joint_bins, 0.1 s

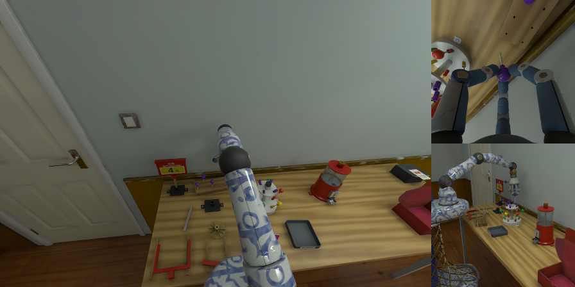R joints -11 56 -20 58 9 68 -5, 670 -16 188, 0 -13 -99, 100 2 0, 19, tips 0 -16 146, 15 9 145, -15 9 145. Torso joints 585. Base. Camera 27 141 845, 80 -9 -59, -12 -99 0

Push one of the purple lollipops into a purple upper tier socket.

129 122 125 134 123 131 124 6 128 128 128 128 128 128 128 128 128 128 128 128 128
